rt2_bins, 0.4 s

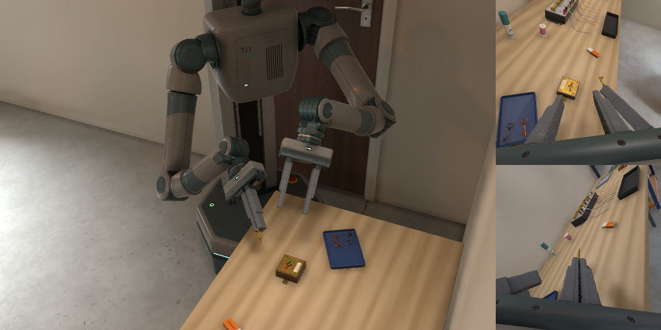R 716 -264 100, 95 -10 -28, -29 -59 -75, 2. L 724 -173 139, 52 -51 -68, -45 -84 29, 56. Camera 1589 -574 1026, -75 25 -62, 37 93 -7

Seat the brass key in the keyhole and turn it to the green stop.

0 143 123 114 143 155 121 255 115 155 111 136 93 111 143
